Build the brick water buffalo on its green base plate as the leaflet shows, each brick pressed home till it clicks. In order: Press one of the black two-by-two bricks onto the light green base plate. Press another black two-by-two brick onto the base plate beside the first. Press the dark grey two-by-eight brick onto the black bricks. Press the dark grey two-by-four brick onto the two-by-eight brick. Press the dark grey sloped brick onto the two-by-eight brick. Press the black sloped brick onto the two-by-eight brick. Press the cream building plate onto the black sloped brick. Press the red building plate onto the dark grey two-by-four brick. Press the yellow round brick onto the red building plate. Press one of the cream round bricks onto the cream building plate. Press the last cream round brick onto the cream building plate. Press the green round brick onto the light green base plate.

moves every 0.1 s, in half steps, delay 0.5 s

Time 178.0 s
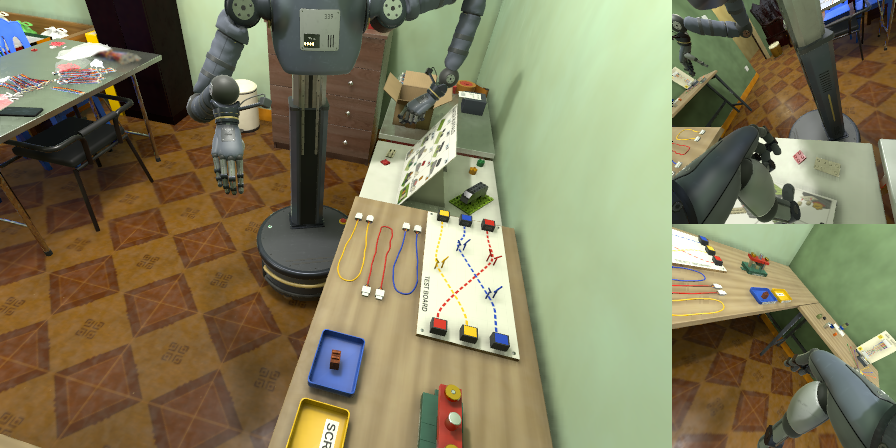C542 R442643456500600500517500402096t515488623i521606624m504606625r487607622l472604602e398635537 L583670597499599513596497529028t516483607i516424607m506457574r490460566l479461560e621546606

L489554513494542503500
L495542507494536503500
L498530504496526502500
L500520502498518500500
L500510502500510500500
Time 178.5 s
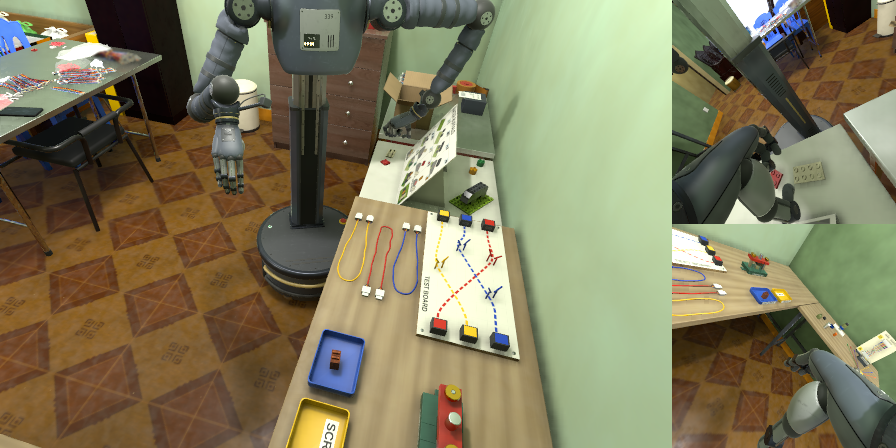C542 R442643456500600500517500402096t515488623i521606624m504606625r487607622l472604602e398635537 L576689604501600504599499488028t516483607i516424607m506457574r490460566l479461560e626565599

L500506500500506500500
hold
hold
L500500500500500500500
hold
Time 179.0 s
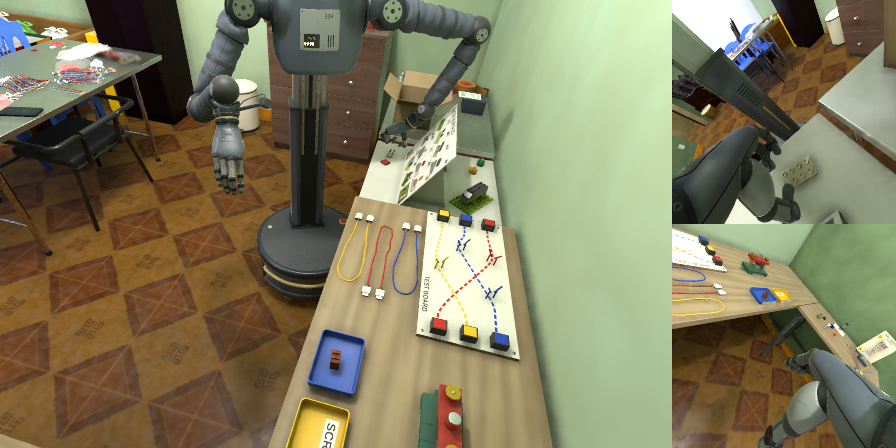C542 R442643456500600500517500402096t515488623i521606624m504606625r487607622l472604602e398635537 L575698605500600500593500462028t516483607i516424607m506457574r490460566l479461560e625577595

L500502500
L500514500
L498528500
L498538500
L498540500
L500534500
L500526500
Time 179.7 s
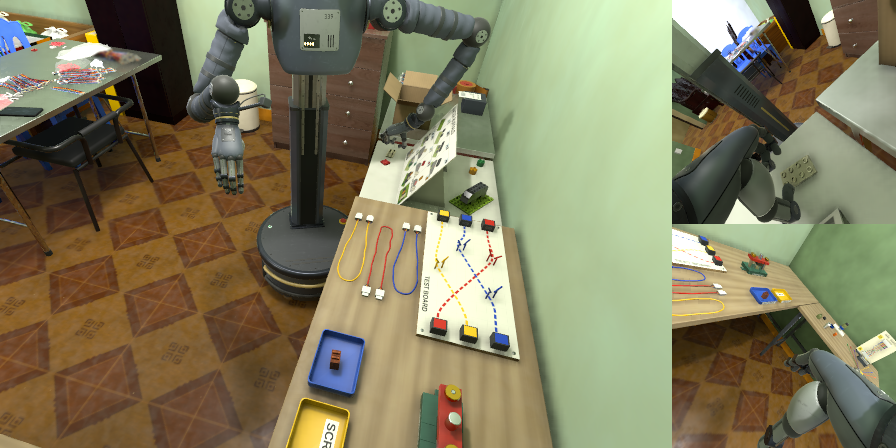C542 R442643456500600500517500402096t515488623i521606624m504606625r487607622l472604602e398635537 L575699605500600500592500461028t516483607i516424607m506457574r490460566l479461560e625578595

L500516502500498500500
L500510500
hold
L500506500t501500500i500499501
hold
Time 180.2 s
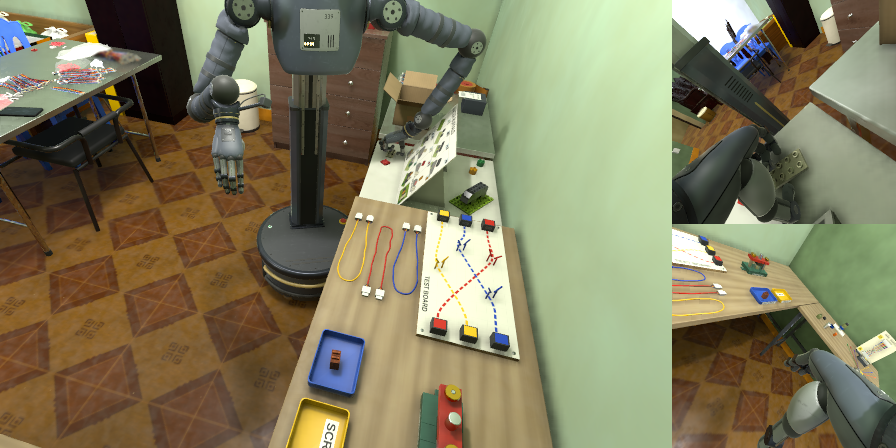C542 R442643456500600500517500402096t515488623i521606624m504606625r487607622l472604602e398635537 L574709605500600500592500461028t516483607i516424607m506457574r490460566l479461560e624586593

hold
Lt502491500i501508501
Lt502488500i501511501
Li501511501
Lt501494500i500504501
Lt500504500i500501500m500500499r500500499
Lt500502499i501503499m500500497r500500497l500500498
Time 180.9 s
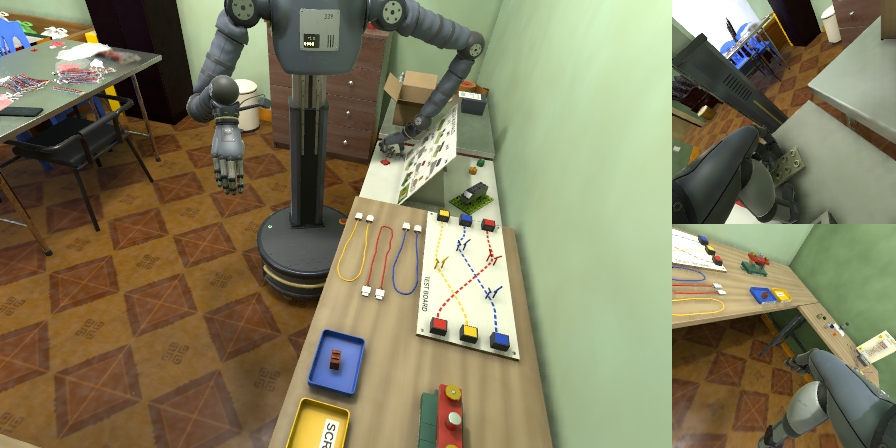C542 R441644456500600500517500402096t515488623i521606624m504606625r487607622l472604602e398635537 L574710605500600500592500462027t515482607i516424607m506457574r490460566l479461560e623588593

Lt500500499i501505498l500500497
L504504498t500498499m501500497r500500497
Lt501495499i501506499m501500497r500500497l501500497
Lm500500497r500500497
Lm500500497r500500497l501499498
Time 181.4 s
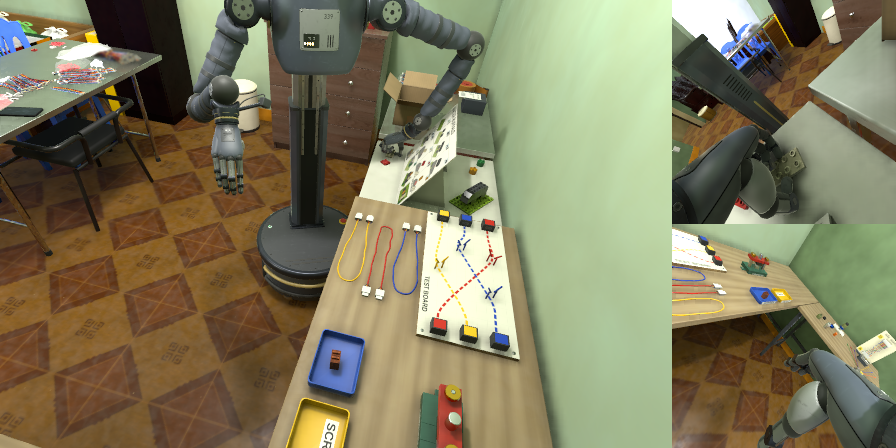C542 R441643456500600500517500402096t515488623i521606624m504606625r487607622l472604602e398635537 L574710605500600500592500462016t517475607i517432608m506457574r490460566l479461560e623588593

Lm500500497r500500497l500500498
hold
L502498500i500507498m500500497r500499497l500500498
L502484500
L502460498500494500500
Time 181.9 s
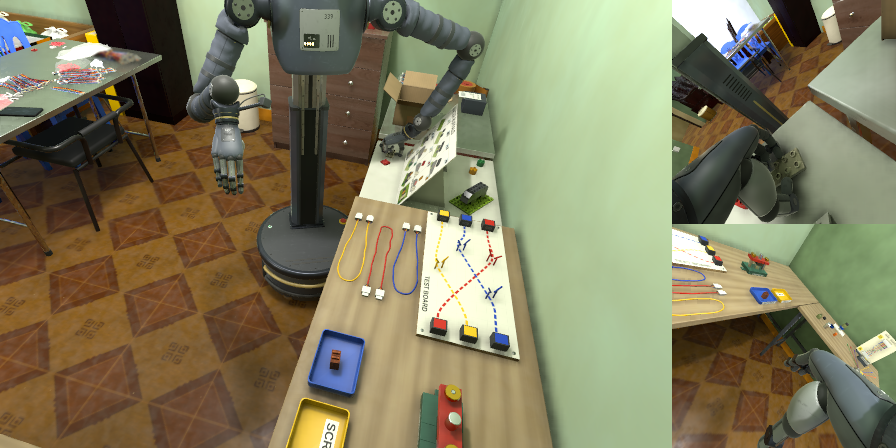C542 R442643456500600500517500402096t515488623i521606624m504606625r487607622l472604602e398635537 L574710605500600500592500462016t517475606i518433607m507457569r490460561l479461555e623588593

L499434494500484500500m500499498r499499499l500499499
L499414492502476500500
L501402486504470500500
L502398480504464500500t499496498m500499499r500499499l500499499
L506400475506462499500e493394529
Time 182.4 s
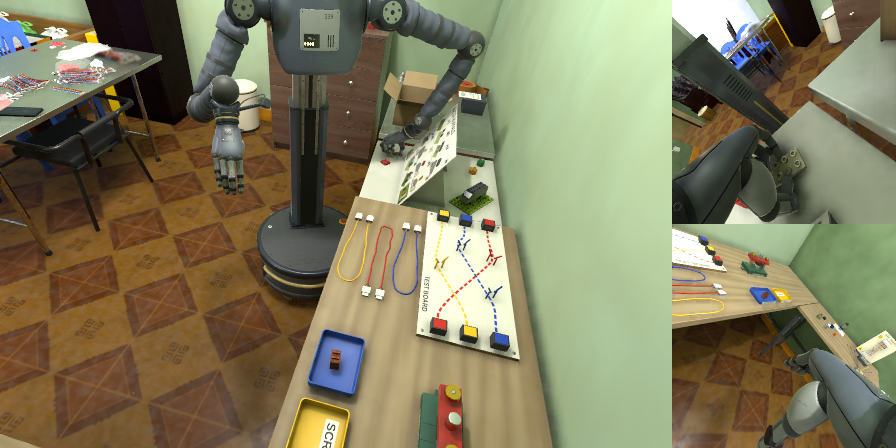C542 R442643456500600500517500402096t515488623i521606624m504606625r487607622l472604602e398635537 L574709605500600500592500462015t518475607i517433608m506457565r491459557l479460553e624587593

L509402469506462499500e483396534
L512404465506462501500e476398537
L518404462506464503500e468402538
L524404457506466503500e460408536
L531406451506468503500
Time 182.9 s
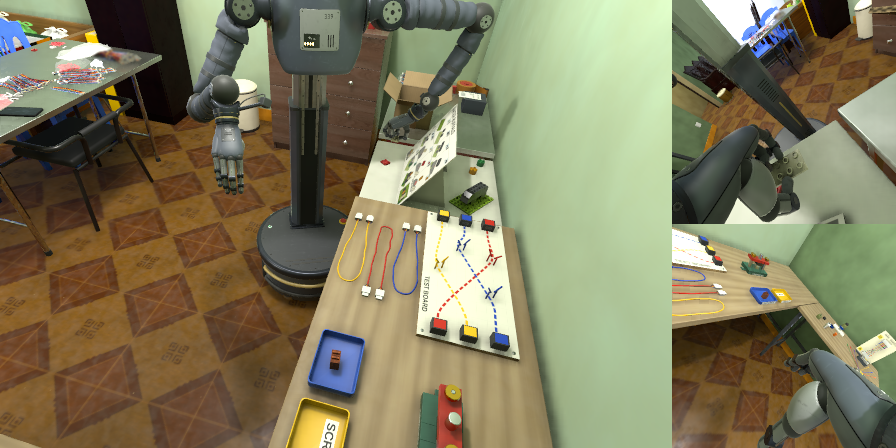C542 R442643456500600500517500402096t515488623i521606624m504606625r487607622l472604602e398635537 L575684602500600503599500487016t518475607i517433608m506455563r490458556l478459551e625559600

L537410448506472503500
L544418443504478504500
L552424440504482504500
L560432438502484502500
L566440435500488502500
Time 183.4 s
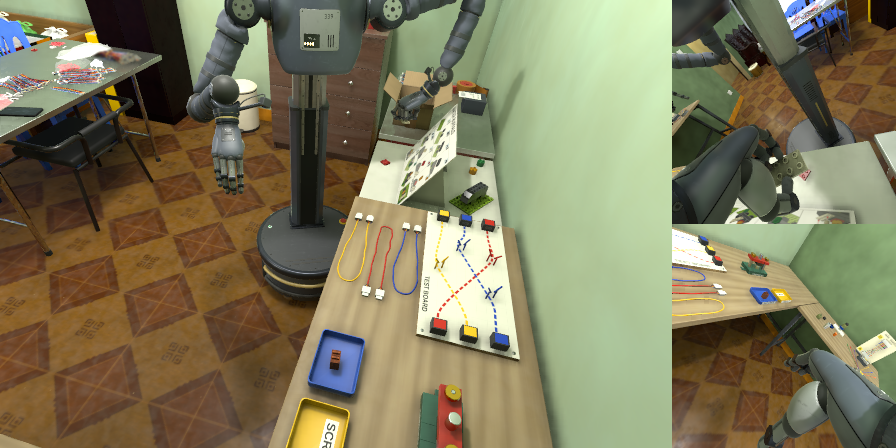C542 R442643456500600500517500402096t515488623i521606624m504606625r487607622l472604602e398635537 L579661593498600508599501517016t517475607i517433608m506455562r490458556l478458551e619538607

L569450431
L573460426498496500500e513514493
L575472424498494500500
L577484424496494498500
L574498422496494496500
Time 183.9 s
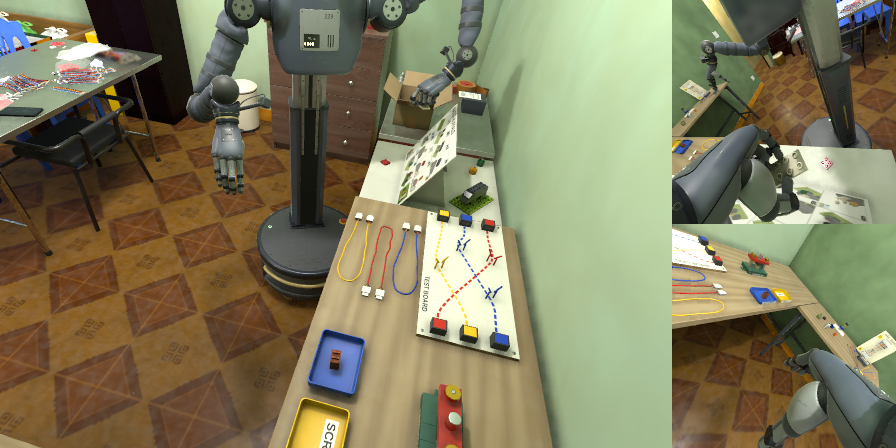C542 R442643456500600500517500402096t515488623i521606624m504606625r487607622l472604602e398635537 L591639578494599512593502536016t517475607i517433608m506455562r490458556l478458551e609522611

L572510420494492497500
L568526423494490497500
L562540423493486495500
L555554426495484494500
L549568433495482494500
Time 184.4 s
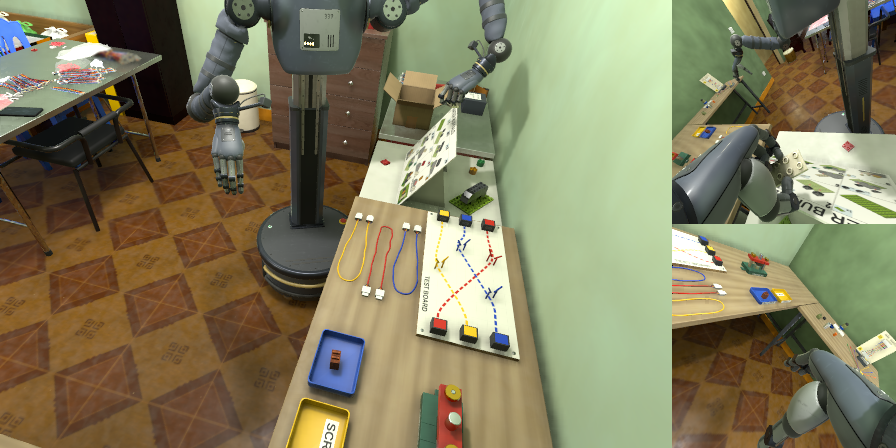C542 R442643456500600500517500402096t515488623i521606624m504606625r487607622l472604602e398635537 L612629557493599509591503541016t517475607i517433608m506455562r490458556l478458551e615528606

L540580440495482494500
L531590447495484494500
L524596457497486494500
L519602466497488494500
L511606473497490494500
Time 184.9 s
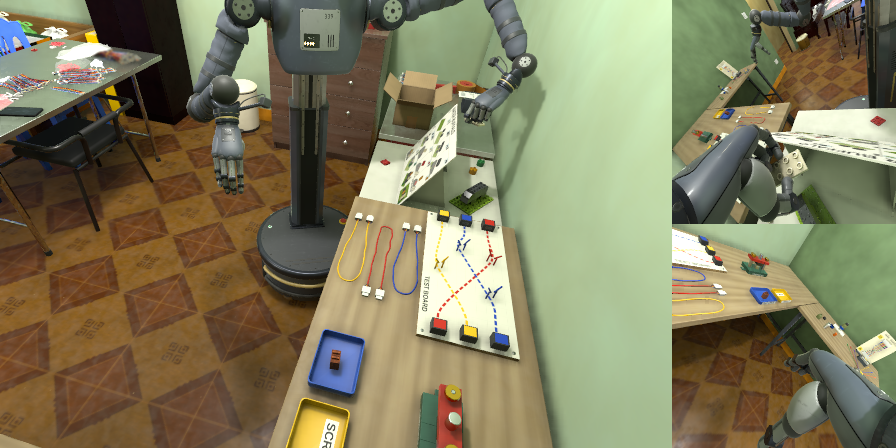C542 R442643456500600500517500402096t515488623i521606624m504606625r487607622l472604602e398635537 L629639536495600504586502552016t517475607i517433608m506455562r490458556l478458551e624548598

L508608479
L505600487
L501588494
L500570498
L500550498
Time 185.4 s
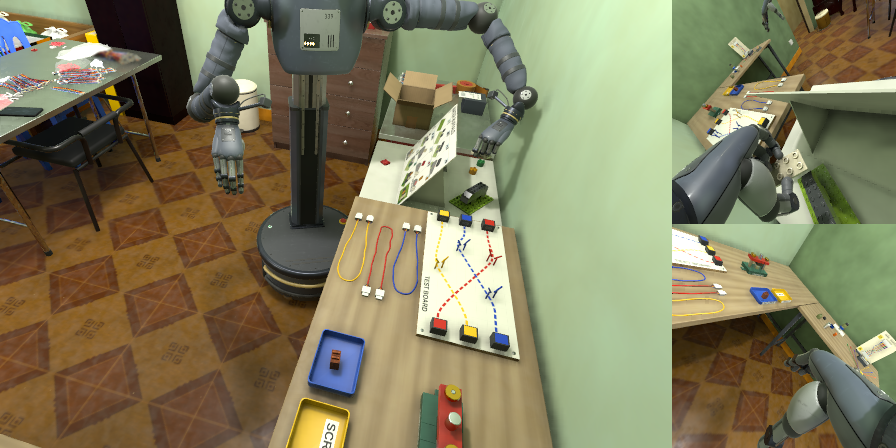C542 R442643456500600500517500402096t515488623i521606624m504606625r487607622l472604602e398635537 L636661525498600502578501562016t517475607i517433608m506455562r490458556l478458551e626569593

L500530500
L500518500
L500510500
hold
hold
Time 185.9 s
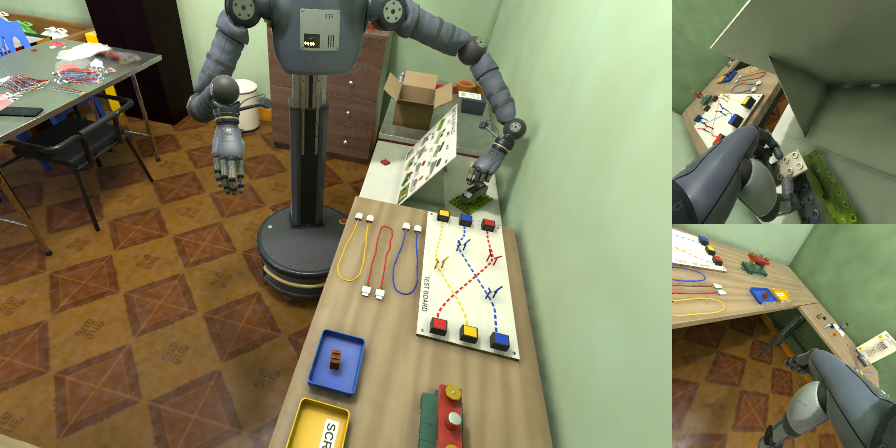C542 R442643456500600500517500402096t515488623i521606624m504606625r487607622l472604602e398635537 L637686522499600501577500564016t517475607i517433608m506455562r490458556l478458551e623592586

L500500500t498496498i501508497r500499500
hold
hold
hold
L500498500504502502500
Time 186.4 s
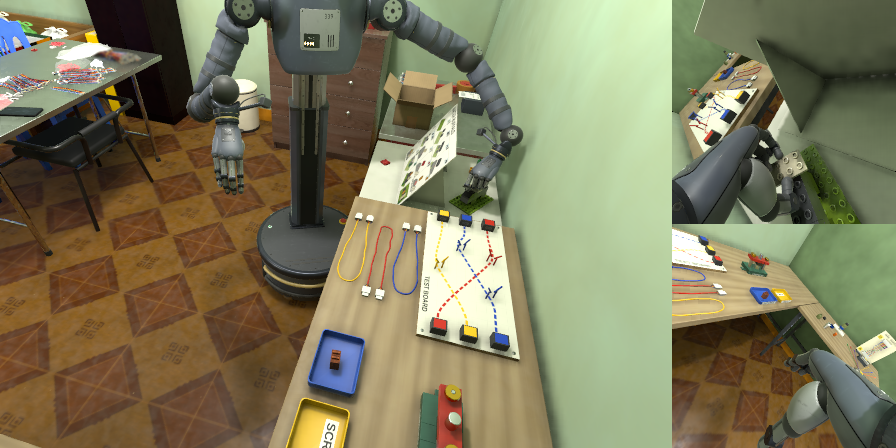C542 R442643456500600500517500402096t515488623i521606624m504606625r487607622l472604602e398635537 L637691522499600501577500564016t517475607i517433608m506455562r490458556l478458551e621596584

L500496498510500503500
L500498498515500505500
L500498498515500505500
L500498498512500503500
L500498500510500503500
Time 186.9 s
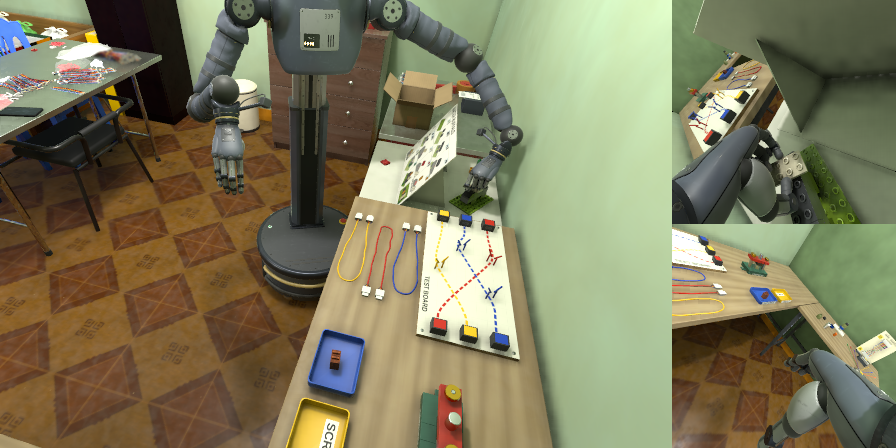C542 R442643456500600500517500402096t515488623i521606624m504606625r487607622l472604602e398635537 L637691522499600501577500564016t516475607i517433608m506455562r490457556l478458551e621596584

L500500500
L500502500
L500502500502500500500
hold
L500500500
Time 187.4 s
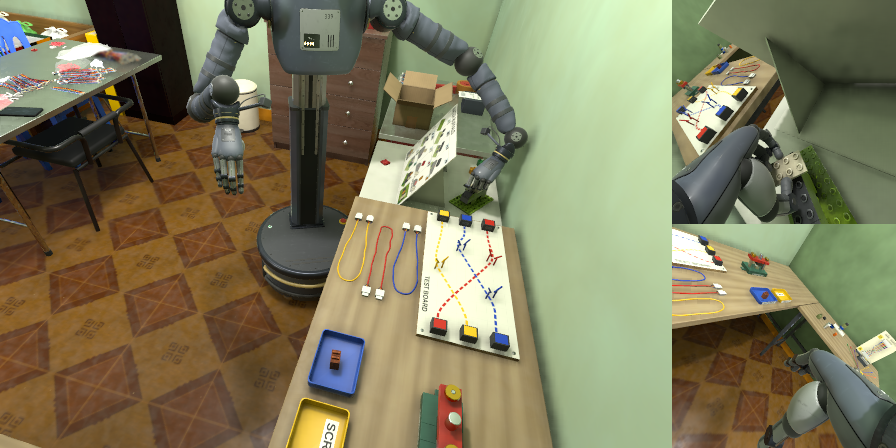C542 R442643456500600500517500402096t515488623i521606624m504606625r487607622l472604602e398635537 L637690522496599513578495563016t516475607i517433608m506455562r490457556l478458551e620598578

hold
hold
hold
L498504500502494500500
L498508502504490502500
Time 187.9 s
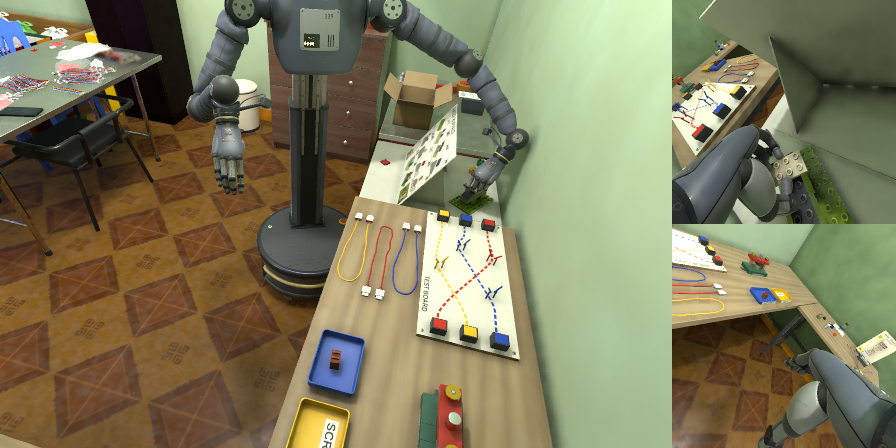C542 R442643456500600500517500402096t515488623i521606624m504606625r487607622l472604602e398635537 L637690522495599515578494563016t516475607i517433608m506455562r490457556l478458551e620598577

L498508502
L500506500
L500504498
L500504498
hold
hold
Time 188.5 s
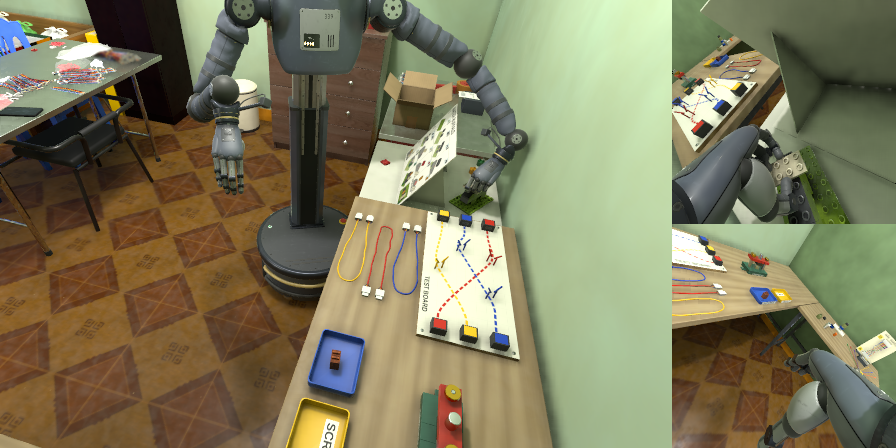C542 R442643456500600500517500402096t515488623i521606624m504606625r487607622l472604602e398635537 L637692522494598516575494566016t516475607i517433608m506455562r490457556l478458551e620599577

L500504500
hold
hold
hold
hold
Lt501492496i502511495m500500501l500500501
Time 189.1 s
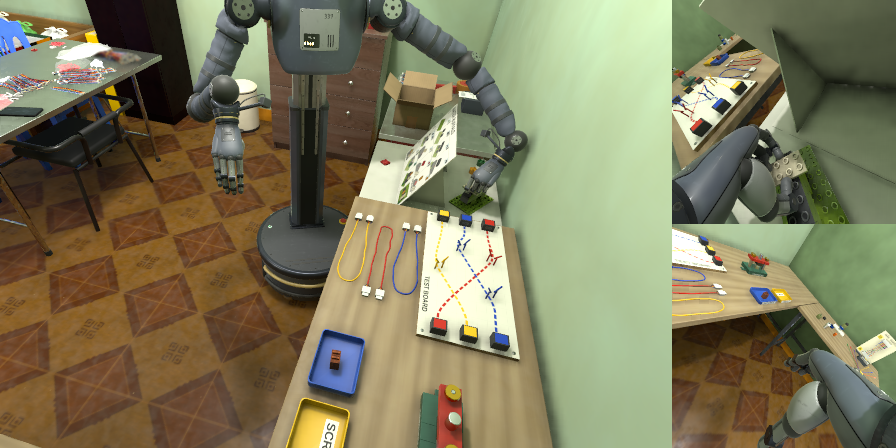C542 R442643456500600500517500402096t515488623i521606624m504606625r487607622l472604602e398635537 L637692522494598516575494566016t516475607i517433608m506455562r490457556l478458551e619600576

L500504500t501487494i503516492
L500508500t501486494
L500512500
L500516500l500500499
L500518500
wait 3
L500510500t501488496i503515494m500500499
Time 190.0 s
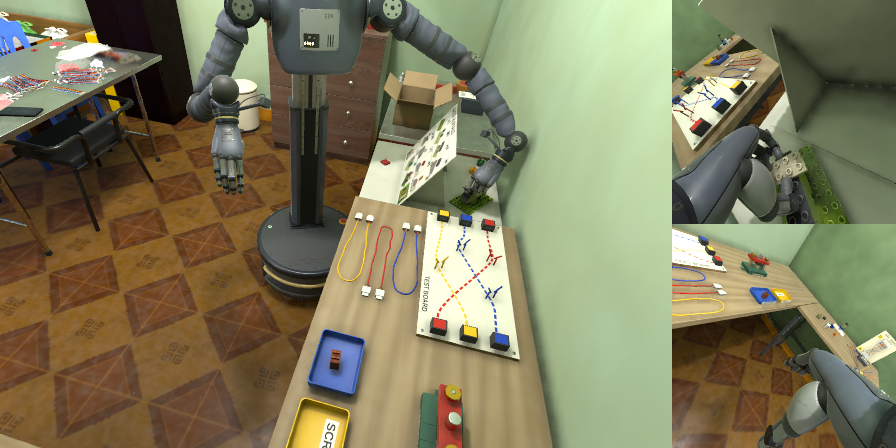C542 R441643456500600500517500402096t515488623i521606624m504606625r487607622l472604602e398635537 L637693522494598516575494566016t516475607i517433608m506455563r490457556l478458552e619601575

L500506500t501490496i503513494
L500504502t501491497i502512495
L498502502t500493498i501509497
Lt500498499i500503499
Lt500501500i500499500
Lt500503500i500498500
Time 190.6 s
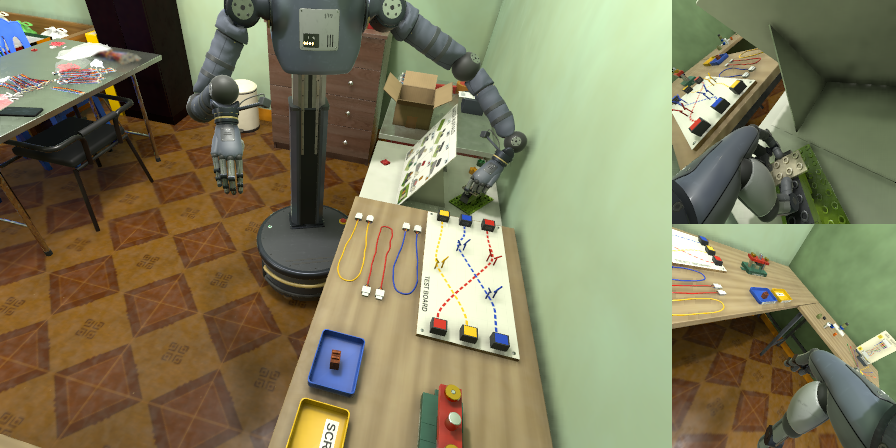C542 R441643456500600500517500402096t515488623i521606624m504606625r487607622l472604602e398635537 L637693522494599516575494566016t517475606i518433608m506455563r490457556l478458551e619601575

Lt500504500i500496500
Lt499505500i499496500
Lt499505501i499495500m500501505r500502503l501501504
Li499497500m500502507r500503504l501501503
Lt500503501m500502508r500501505l501502506
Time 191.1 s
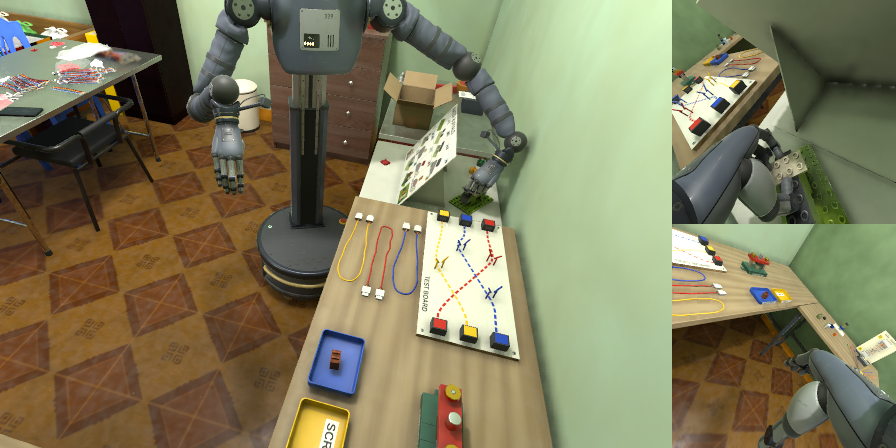C542 R442643456500600500517500402096t515488623i521606624m504606625r487607622l472604602e398635537 L637693522494598516575494566018t517476606i518432608m506455562r490457556l478458551e619600576

Lt500502500m500500506r500501503l500501503
Lt500502500m500499505l500500503
Lr500500502l500500502
L500500500t501501500r500500502
Lr500500502l500500502
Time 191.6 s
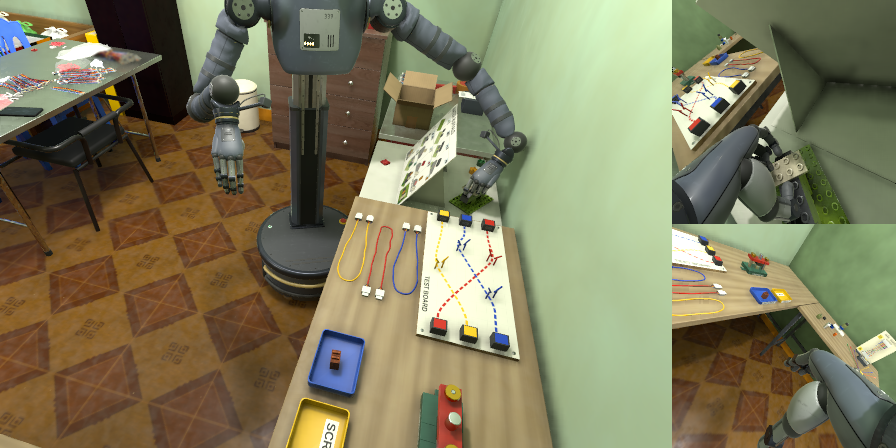C542 R442643456500600500517500402096t515488623i521606624m504606625r487607622l472604602e398635537 L637693522494598517575493566025t516481607i517426608m506457569r490459560l478460555e619600576

L500494500t502500500r500500502l501500501
L500488500r500500502l501500501
L500482500t500498500r500500502
L500482500t499496500i500504500
L500486502t499495500i500505500
L502490502i501505500
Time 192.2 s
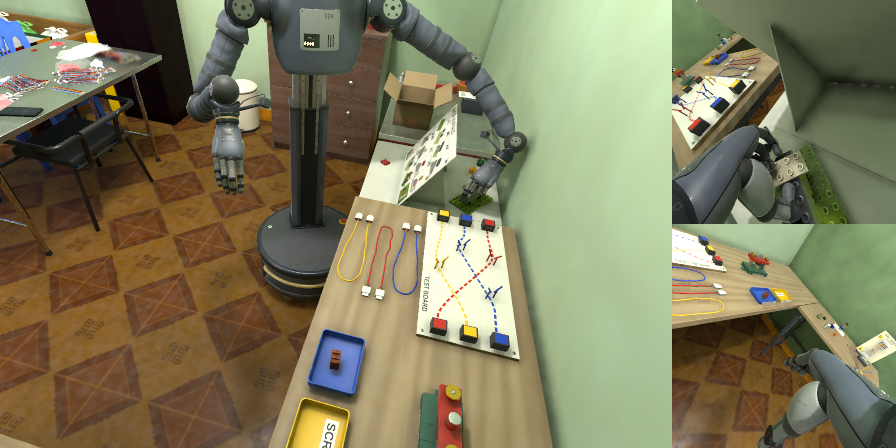C542 R442643456500600500517500402096t515488623i521606624m504606625r487607622l472604602e398635537 L637693522494598517575493566027t516483606i517426608m506456574r490460564l478461558e619600576

L502494502t500497500i501505500
L502498502i501505500
L502502502t500497500i500505500
Lt500497500i500505500
L500504500t500496500i500505500
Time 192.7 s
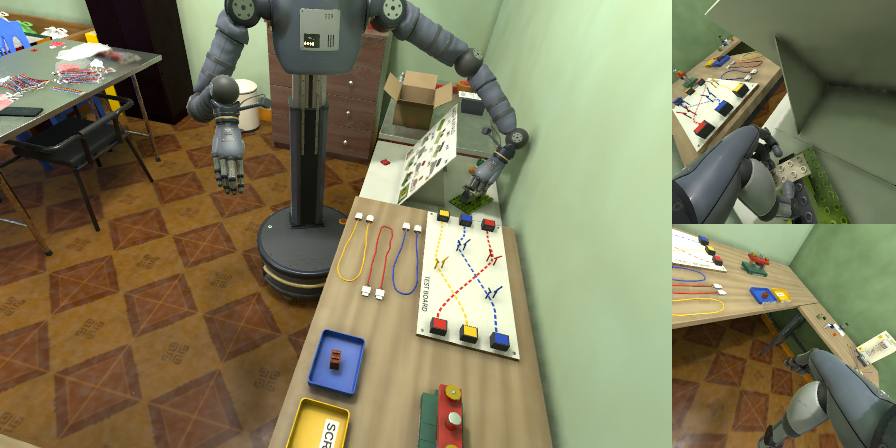C542 R442643456500600500517500402096t515488623i521606624m504606625r487607622l472604602e398635537 L637690522494598516575494566020t517478607i517430608m506456574r490460566l479461559e620597578

L500504500t501496500i501505500
L500504500t501496500i501505500
L500504500t501496500i501505500
L500504502t500496500i500505500
L500504500t500496500i500505500
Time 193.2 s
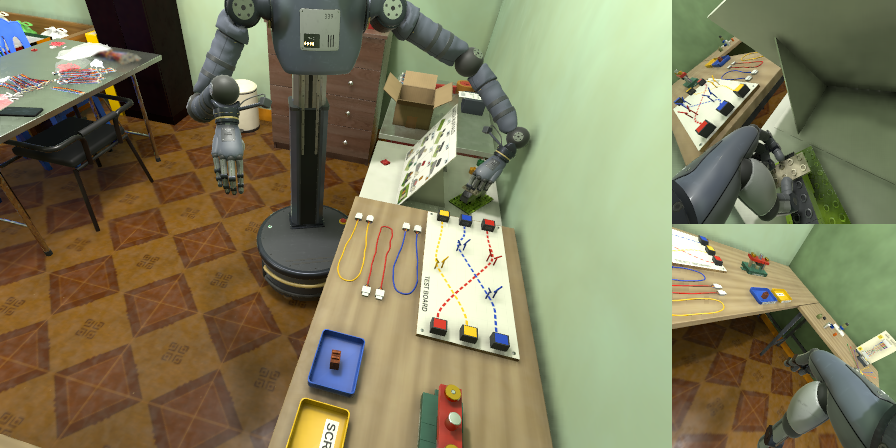C542 R442643456500600500517500402096t515488623i521606624m504606625r487607622l472604602e398635537 L637689522494598516575494566013t517474607i518437608m506456574r490460566l479461559e620597578

L500508500t500496500i501505500
L500510500t500496499
L500512500t500496500i500501500
L500516502t500496500
L502518502t499496500
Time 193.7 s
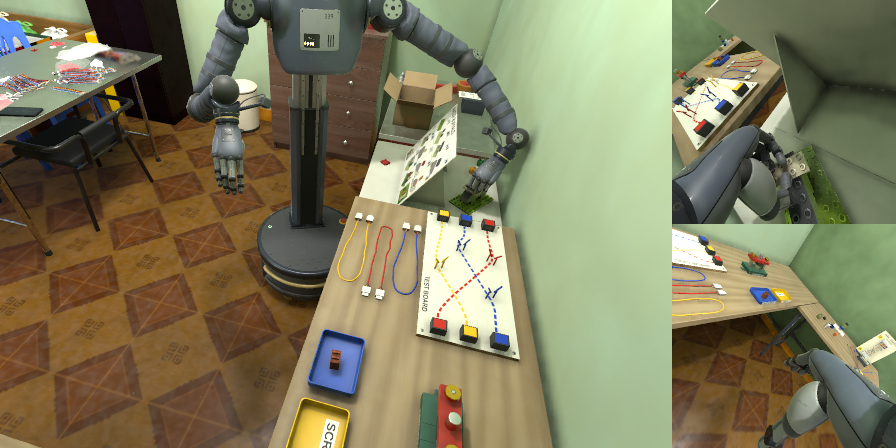C542 R442643456500600500517500402096t515488623i521606624m504606625r487607622l472604602e398635537 L637690522494598516575494566003t518468607i519445608m506456574r490460566l479461559e620598577

L502522502t499496500
L502528502t500496500
L502530502
L502530502
hold
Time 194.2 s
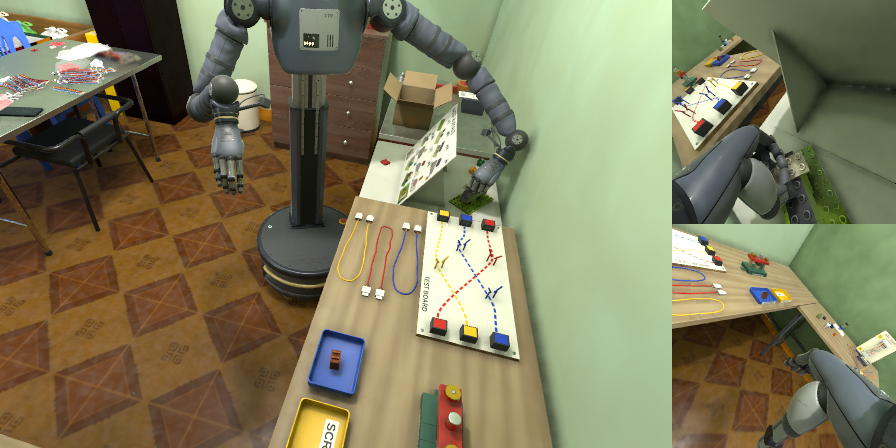C542 R441643456500600500517500402096t515488623i521606624m504606625r487607622l472604602e398634537 L637692522494598516575494566000t518463606i520450606m506456574r490460566l479461559e619600576

L502522502t499501501i499497503
L500514504t499500500i499498502
L500504502t500503501i499494503
L500494502t500508500i498486503
L500484502t499511502i497483503
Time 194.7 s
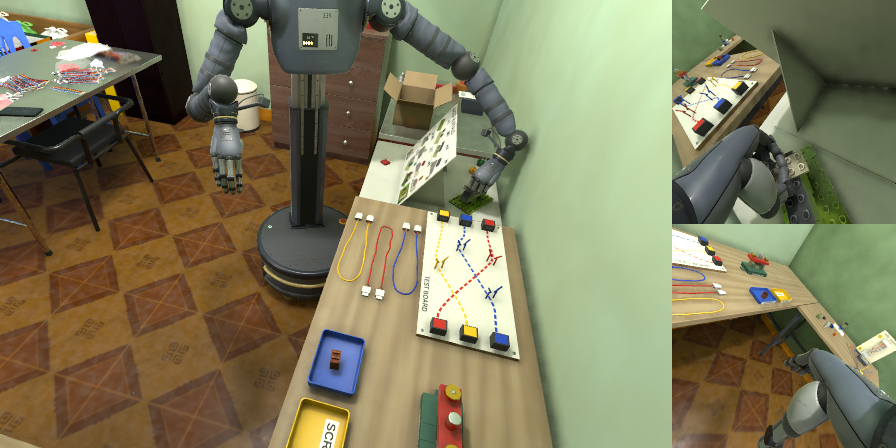C542 R441643456500600500517500402096t515488623i521606624m504606625r487607622l472604602e398634537 L637692522494599516575494566000t518461606i520450605m506456574r490460566l479461559e619601575

L500480500t499511501i497484501
L500480500i499492500
L500486500i500497500
L500492500
hold
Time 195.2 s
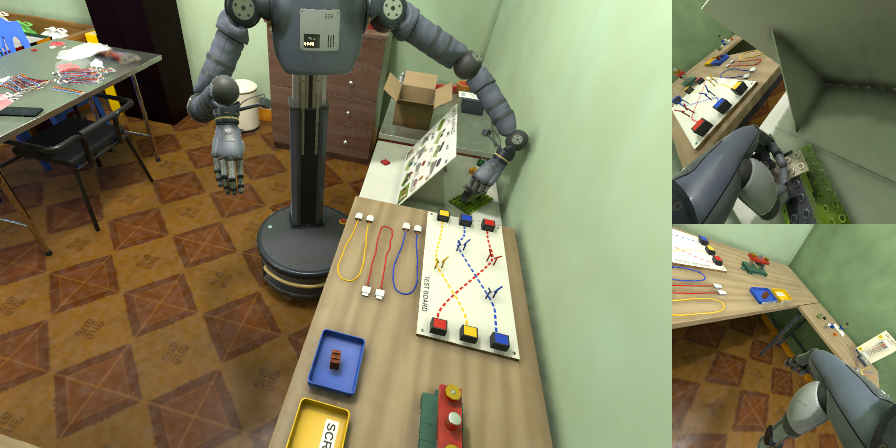C542 R442643456500600500517500402096t515488623i521606624m504606625r487607622l472604602e398635537 L637692522494598517575494566000t518464606i519445606m507456574r490460566l479461559e620599577

L500498500
hold
hold
hold
L500480500500498500500
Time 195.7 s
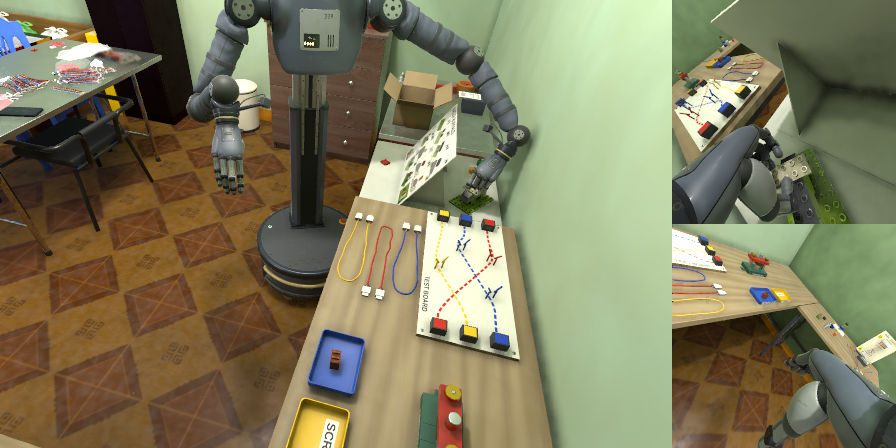C542 R442643456500600500517500402096t515488623i521606624m504606625r487607622l472604602e398635537 L637688522494598516575494566017t517475607i517430608m506456574r490460566l479461559e621596579

L498458502500494500500
L494430505500488498500
L487408507498484496500t499504500i499497500
L477390512497482492500t499507500i499494500
L466384518495484490500
L456382523495488490500
L451386529493494489500e481358546
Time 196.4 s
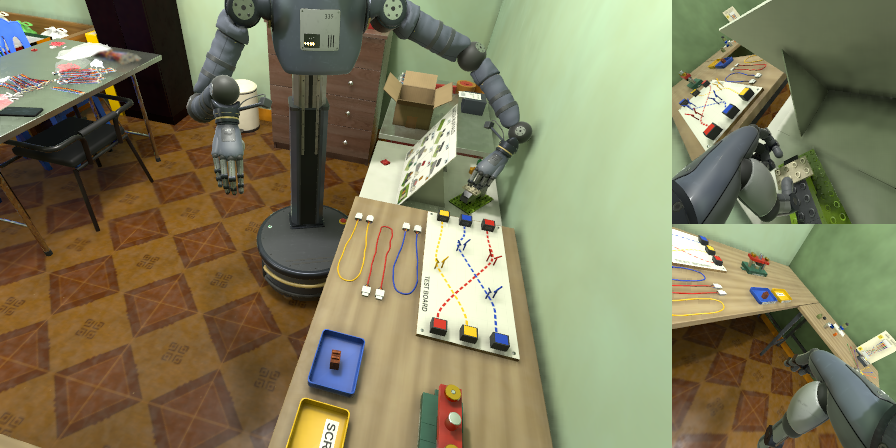C542 R442643456500600500517500402096t515488623i521606624m504606625r487607622l472604602e398635537 L637682522494598516573493568017t517475607i517430608m506456574r490460566l479461559e624588584

L445390534493498487500e465366552
L442394540491500487500
L434400547491506487500
L431408555489512487500
L426422566487520491500
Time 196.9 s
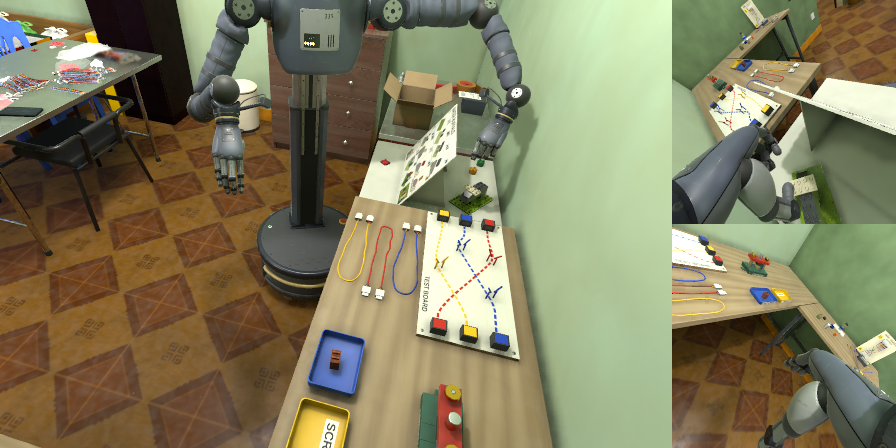C542 R442643456500600500517500402096t515488623i521606624m504606625r487607622l472604602e398635537 L630652527500599512562490578027t516482607i516424608m506456574r490460566l479461559e625551598

L423442574487528495500
L429474576488538499500
L439504573492546505500e467522568
L450532565497550508500
L460550556501552510500
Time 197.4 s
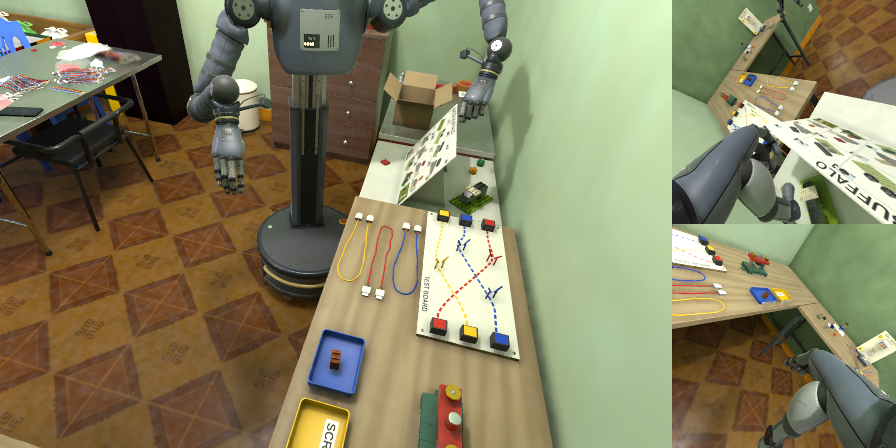C542 R442643456500600500517500402096t515488623i521606624m504606625r487607622l472604602e398635537 L616628537513599503563489577027t516482607i516424608m506456574r490460566l479461559e612527610

L465560550505552512500
L468566543507552509500
L472570539507552507500
L472572537509550507500
L471572535511550505500
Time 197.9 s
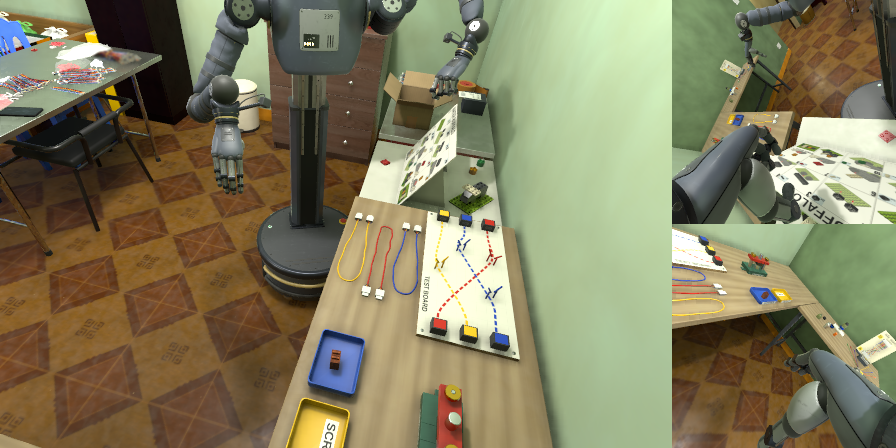C542 R442643456500600500517500402096t515488623i521606624m504606625r487607622l472604602e398635537 L597624557511599489588496548027t516482607i516424608m506456574r490460566l479461559e600527630

L471574533510550503500e551554445
L471576531508550501500
L469576529508550499500
L467578530508550497500
L467580528508550495500
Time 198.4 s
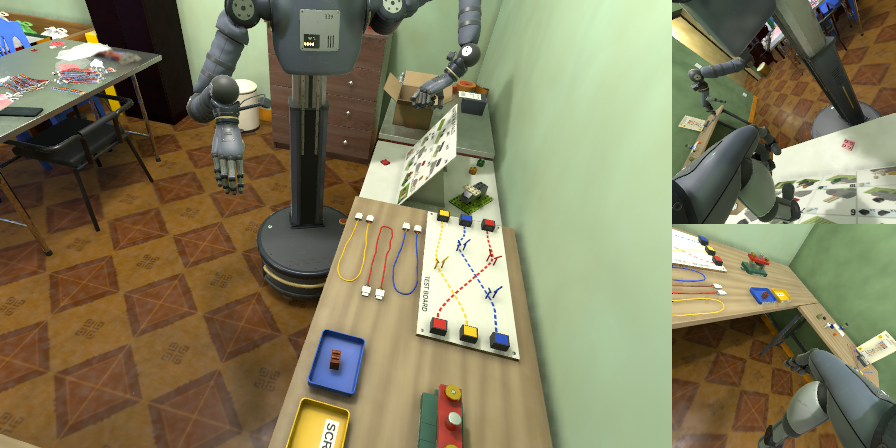C542 R442643456500600500517500402096t515488623i521606624m504606625r487607622l472604602e398635537 L588642568498600493600502502027t516482607i516424608m506456574r490460566l479461559e613537618

L467582528508550495500
L465584528506550495500
L463586528503548494500
L460588526503546492500
L464584524501538494500
